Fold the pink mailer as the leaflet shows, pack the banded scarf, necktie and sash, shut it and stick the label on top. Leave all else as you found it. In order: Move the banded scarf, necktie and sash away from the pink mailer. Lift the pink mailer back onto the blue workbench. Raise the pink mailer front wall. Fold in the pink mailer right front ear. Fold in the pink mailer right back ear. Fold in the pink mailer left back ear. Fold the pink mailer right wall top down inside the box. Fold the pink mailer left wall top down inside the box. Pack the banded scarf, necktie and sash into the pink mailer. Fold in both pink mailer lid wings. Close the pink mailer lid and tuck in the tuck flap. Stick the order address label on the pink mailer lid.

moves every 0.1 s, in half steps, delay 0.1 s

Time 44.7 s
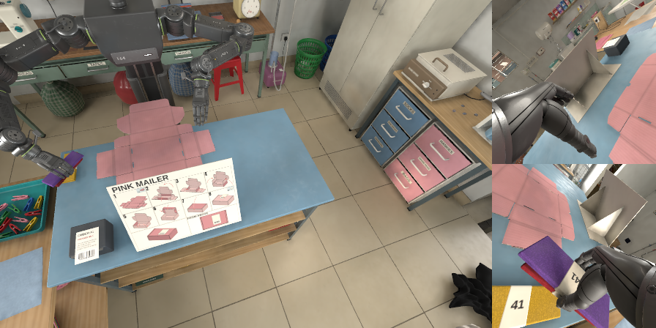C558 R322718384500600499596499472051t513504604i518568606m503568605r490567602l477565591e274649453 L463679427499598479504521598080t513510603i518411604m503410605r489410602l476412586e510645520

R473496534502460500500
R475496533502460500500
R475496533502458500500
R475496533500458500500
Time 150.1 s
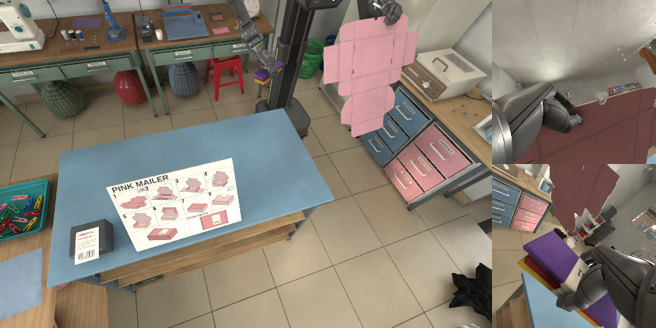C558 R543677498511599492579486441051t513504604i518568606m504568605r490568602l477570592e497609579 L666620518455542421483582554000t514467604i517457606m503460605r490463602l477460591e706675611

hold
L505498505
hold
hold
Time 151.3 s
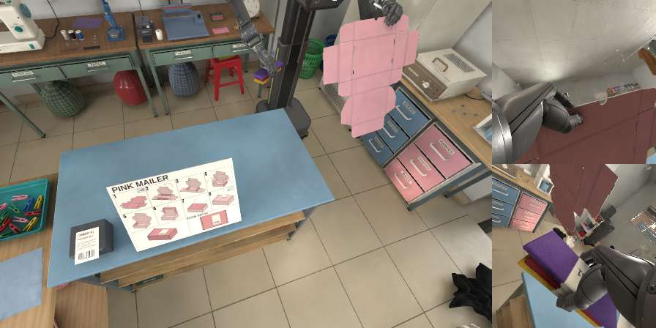C558 R542677499511599492578486439051t513504604i518568606m504568605r490568602l477570592e497609580 L666620517454542422483582554000t513468604i517457606m503460605r489463602l477460591e707675610

B505506490
B506506489
Lt498465478i497527484r501503498 B507506487
B507507486
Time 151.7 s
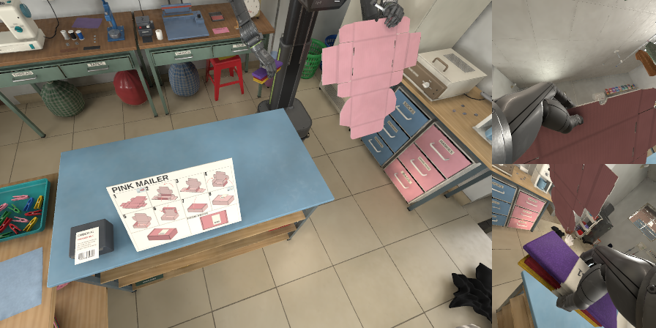C558 R541677499511599491577486437051t513504604i518568606m504568605r490568602l477570592e499609582 L666620514452542423485582555000t513468604i517457606m503460605r489463602l477460591e709675606

B508508486
B508508486
B508507486
B508507486
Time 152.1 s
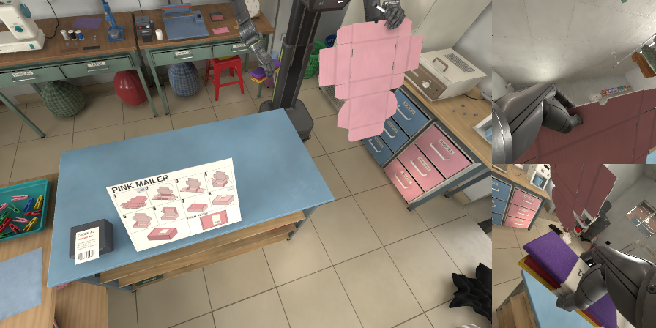C558 R540677500510599491574486434051t513504604i518568606m504568605r490568602l477570592e501609585 L665620509448542425487582555000t513468604i518457606m503460605r490463602l477460591e712675600

B508507486
B507507486
B507507487
B506507488
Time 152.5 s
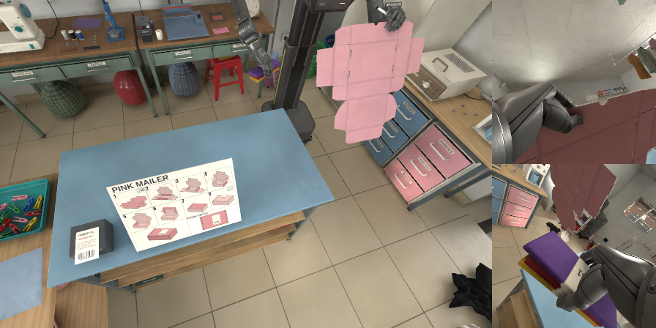C558 R538677501510599490571486431051t513504604i518568606m504568605r490568602l477570592e503609588 L663620505445542428490582556000t513468604i518457606m503460605r490463602l477460591e715675592

B506506489
B505505491
B504504492
B503503494
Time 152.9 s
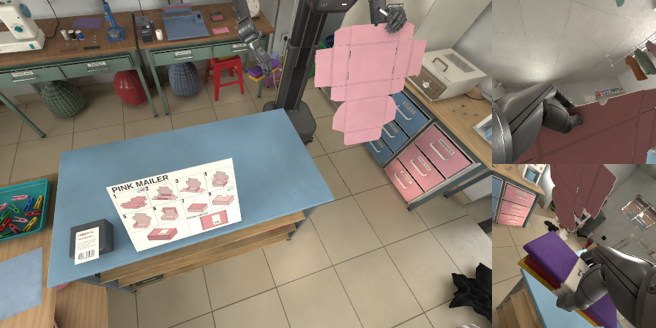C558 R537677502510599490569486429051t513504604i518568606m504568605r490568602l477570592e504609589 L663620503443542429491582556000t513468604i518457606m503460605r490463602l477460591e716675589

B503502495
hold
hold
B501501499
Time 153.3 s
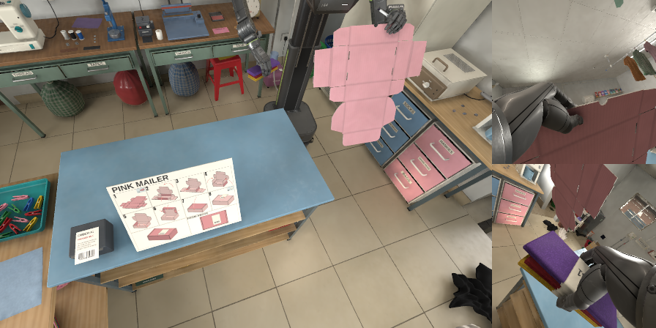C558 R537677502509599490568486428051t513504604i518568606m504568605r490568602l477570592e505609590 L662620501442542430492582556000t513468604i518457606m503460605r490463602l477460591e717675587

B501502497
B502503495
B503503494
Lt497465479i497528483 B505504492
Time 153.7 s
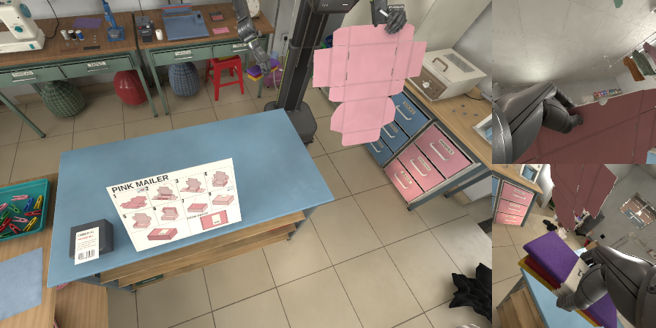C558 R536677503509599490567486427051t513504604i518568606m504568605r490568602l477570592e505609591 L662620501442542431493582556000t513468604i518457606m503460605r490463602l477460591e717675585

B505505491
L501498502 B506506490
B507506488
B507507487
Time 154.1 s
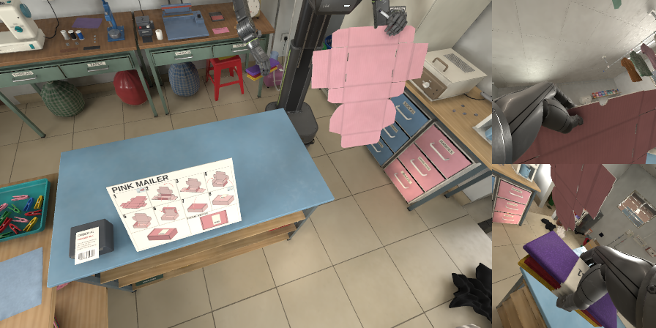C558 R535677504509599490565486425051t513504604i518568606m504568605r490568602l477570592e507609592 L660620498440542432494582556000t513468604i517458606m503461605r490463602l477460591e719675580

B507507486
B508507486
B508507486
B508508486
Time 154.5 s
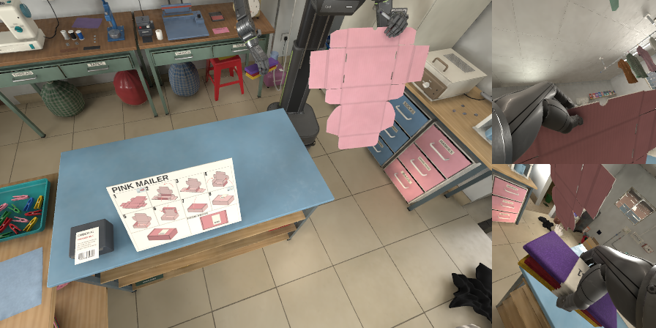C558 R534677505509599489562486423051t513504604i518568606m504568605r490568602l477570592e509609594 L659620494437542434496582556000t512468604i517458606m503461605r490463602l477460591e720675576

B508508486
B507507486
B507507487
B507507488
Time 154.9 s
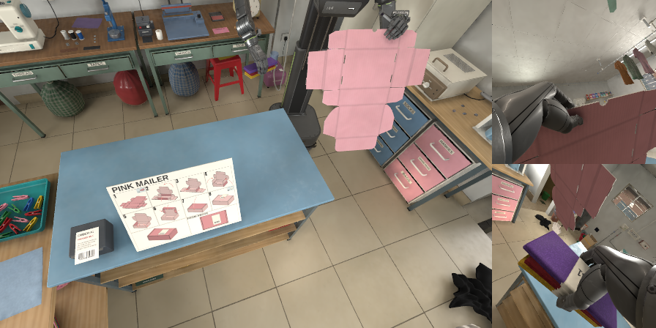C558 R533677506508599489559486420051t513504604i518568606m504568605r490568602l477570592e512609597 L657620490434542437499582557000t512468604i517458606m503461605r490463602l477460591e722675568

B506506489
B505505490
B505504491
B504504493
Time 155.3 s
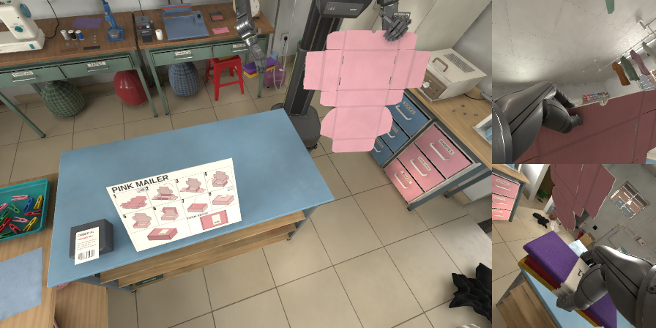C558 R532677507508599489557486419051t513504604i518568606m504568605r490568602l477570592e513609598 L656620488433542439500582557000t512468604i517458606m503461605r490463602l477460591e722675564

Lr501502499 B503503495
B502502496
hold
hold
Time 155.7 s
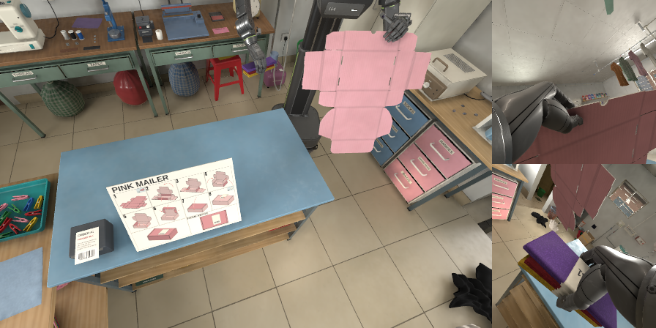C558 R532677508508599489556486418051t513504604i518568606m504568605r490568602l477570592e514609599 L655620486432542440501582557000t512468604i517458605m503460605r490462602l477460591e723675562

B501501498
B502502496
B503503494
B504504493
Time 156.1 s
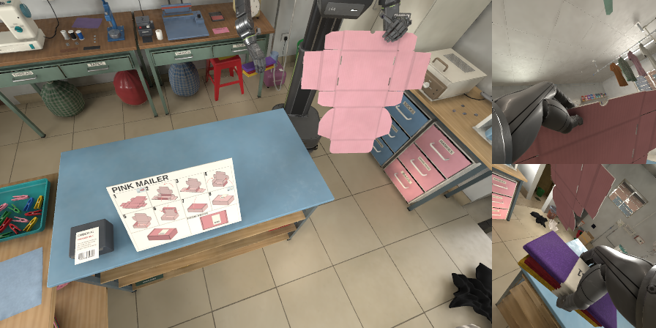C558 R531677508508599489555486418051t513504604i518568606m504568605r490568602l477570592e515609600 L654620486431542441502582557000t512468604i517458605m503460605r490462602l477460591e723675561

B505505491
B506506489
B507506488
B507507487
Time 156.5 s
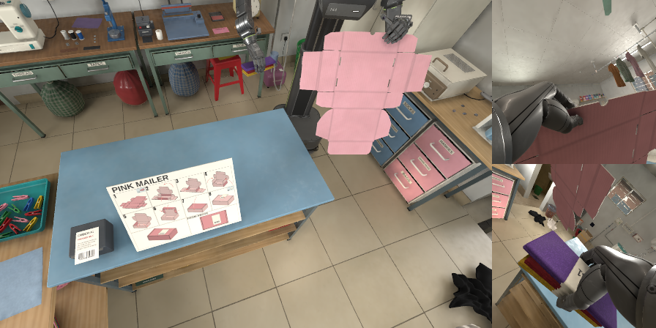C558 R531677509507599488553486416051t513504604i518568606m504568605r490568602l477570592e516609601 L653620483430542443503582557000t512468604i517458605m503460605r490462602l477460591e723675557

B507507486
B508508486
B508508486
B508507486
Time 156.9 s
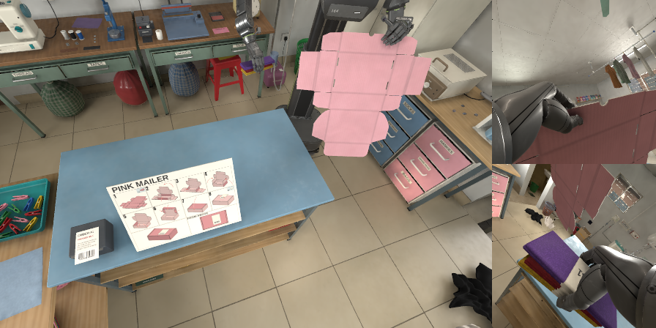C558 R529677510507599488549486414051t513504604i518568606m504568605r490568602l477570592e519609603 L651620480428542445505582556000t512468604i517458605m503460605r490462602l477460591e724675550

B508507486
B507507486
B507507487
B506506488
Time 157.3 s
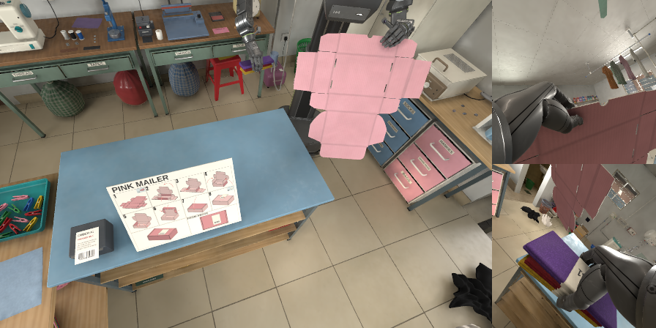C558 R528677512506599488546486412051t513504604i518568606m504568605r490568602l477570592e521609605 L648620476425542449508582556000t512468604i517458605m503460605r490462602l477460591e724675544

B506506490
B505505491
B504504493
B503503494
